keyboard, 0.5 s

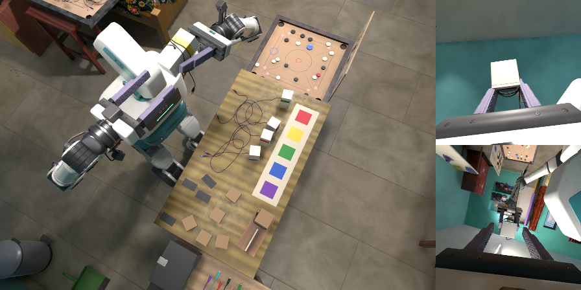R -200 652 392, 61 12 79, -80 11 60, 80. L -158 650 454, -59 -38 -71, -78 3 63, 52. Base. Camera 1416, -7 95 32, 100 7 0

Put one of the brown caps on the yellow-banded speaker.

R> d29 f122 s16 k20 q7 l2 L> d27 f94 i13 q3 l15 x10
